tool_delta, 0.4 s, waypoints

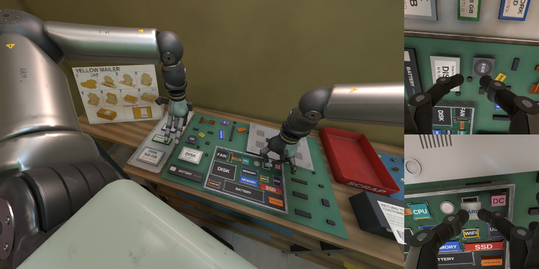R 284 491 295, -2 100 1, 94 2 -33, 10, tips 0 -13 144, 23 87 140, 0 15 146, -23 87 141. L -88 417 426, 0 100 0, 32 0 95, 21, tips 0 20 145, 23 -102 130, 0 -18 146, -23 -102 130. Base. Head 30 48. Camera 551, 0 74 67, 100 0 0

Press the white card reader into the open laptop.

R500499508500500496490t500503499i500500500m500495499r500500500 L500500500500500500499t500500500i500498499m500500500r500498499 B500500500
